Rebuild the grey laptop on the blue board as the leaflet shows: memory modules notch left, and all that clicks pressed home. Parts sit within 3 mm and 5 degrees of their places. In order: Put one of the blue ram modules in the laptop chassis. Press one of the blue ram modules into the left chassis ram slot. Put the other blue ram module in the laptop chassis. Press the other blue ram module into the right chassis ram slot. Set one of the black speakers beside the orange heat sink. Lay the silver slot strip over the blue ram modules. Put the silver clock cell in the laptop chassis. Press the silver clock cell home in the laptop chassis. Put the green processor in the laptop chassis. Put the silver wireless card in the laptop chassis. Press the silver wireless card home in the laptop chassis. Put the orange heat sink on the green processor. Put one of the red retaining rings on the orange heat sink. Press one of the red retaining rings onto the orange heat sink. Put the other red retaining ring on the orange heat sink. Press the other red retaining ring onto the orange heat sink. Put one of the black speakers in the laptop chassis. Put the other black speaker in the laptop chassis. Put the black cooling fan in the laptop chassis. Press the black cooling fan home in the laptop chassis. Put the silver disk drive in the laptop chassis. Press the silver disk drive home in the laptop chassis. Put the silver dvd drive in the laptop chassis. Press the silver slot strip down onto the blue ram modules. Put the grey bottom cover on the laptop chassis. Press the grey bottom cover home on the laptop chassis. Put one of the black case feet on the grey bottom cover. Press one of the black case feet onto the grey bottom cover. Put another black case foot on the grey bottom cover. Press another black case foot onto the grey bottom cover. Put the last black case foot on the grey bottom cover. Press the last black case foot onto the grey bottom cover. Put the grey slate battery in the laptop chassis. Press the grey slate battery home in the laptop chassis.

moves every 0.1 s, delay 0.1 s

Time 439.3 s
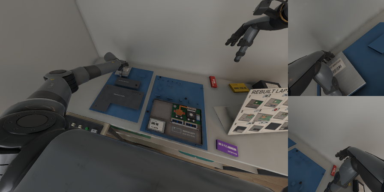C557 R588557343500600500526500597096t517487622i529606623m506607625r482607621e620545247 L448652416500600500474500403096t517525616i530383617m506383618r481384616e412575313 E515557

L499495500t500492503i500506502m500502500r499502501
L500495500t499492503i500505502m500503501r499502501
L501495500i501505502r499502501
L501495500i501504502r499502501
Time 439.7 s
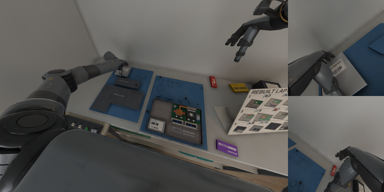C557 R588557343500600500526500597096t517487622i529606623m506607625r482607621e620545247 L448651416500600500474500403096t517524617i530385617m506385619r481385616e411574313 E515557

L500495500t500493503i501504502r499502501
Lt500490504i500504502r500501500
Lt500491503i500504502
Li500503501
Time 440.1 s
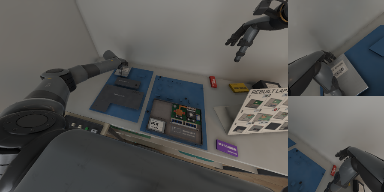C557 R588557343500600500526500597096t517487622i529606623m506607625r482607621e620545247 L448649417500600500474500403096t517518619i530388619m506387620r481387617e411573313 E515557

Lt500490502i500505502m500503501r500499500
L500502500m500503502
hold
hold
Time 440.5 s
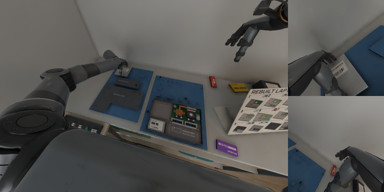C557 R588557343500600500526500597096t517487622i529606623m506607625r482607621e620545247 L448648417500600500474500403096t516512621i529393621m506389621r481387617e411573314 E515557

L499496500
L499489500t501499501i500499500m500499500
L500485500t500507498i501495498m500497499r500499500
L501486500t500512496i501492497m500496498
